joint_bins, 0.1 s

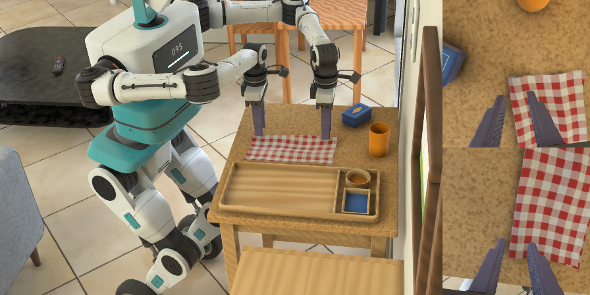R joints 98 -10 -101 90 -83 77 -100, 324 127 37, 0 0 -100, 34 -94 0, 34. L joints 87 37 -90 87 -93 88 -110, 516 195 37, 0 0 -100, 34 -94 0, 34. Torso joints 258. Base. Camera 1181 -1228 1125, -49 65 -58, 84 54 -10

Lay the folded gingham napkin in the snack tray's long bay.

124 124 124 123 126 127 128 68 124 130 129 124 127 122 122 68 128 128 128 128
